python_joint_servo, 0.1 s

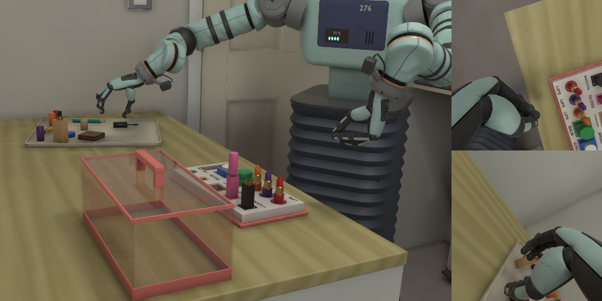R joints 28 65 -28 101 49 -109 111, 499 -502 904, 1 -33 -94, 64 -72 26, 45, tips 13 10 105, 20 68 105, 5 68 105. L joints 68 21 -14 47 100 -124 146, 623 113 954, -9 -88 -47, -4 -47 88, 0, tips 10 -35 103, 18 -40 105, 3 -42 105. Torso joints 262. Base. Camera 1614 347 1195, -87 -41 -27, -43 90 4
right.servo_j([0.488, 1.142, -0.481, 1.760, 0.861, -1.900, 1.933])
right.gripper.move(0.045)
right.move_thumb(0.013, 0.010, 0.105)
right.move_index(0.020, 0.068, 0.105)
right.move_middle(0.005, 0.068, 0.105)
left.servo_j([1.184, 0.373, -0.236, 0.815, 1.749, -2.158, 2.557])
left.gripper.move(0.000)
left.move_thumb(0.010, -0.035, 0.103)
left.move_index(0.018, -0.040, 0.105)
left.move_middle(0.003, -0.042, 0.105)
torso.move(0.262)
base.move(0.000, 0.000, 0.000)

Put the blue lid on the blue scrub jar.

right.servo_j([0.458, 1.174, -0.406, 1.649, 0.917, -1.838, 1.940])
right.gripper.move(0.046)
right.move_middle(0.005, 0.069, 0.105)
left.servo_j([1.184, 0.373, -0.237, 0.814, 1.749, -2.157, 2.556])
left.move_thumb(0.012, -0.037, 0.103)
left.move_index(0.019, -0.040, 0.104)
left.move_middle(0.003, -0.041, 0.104)
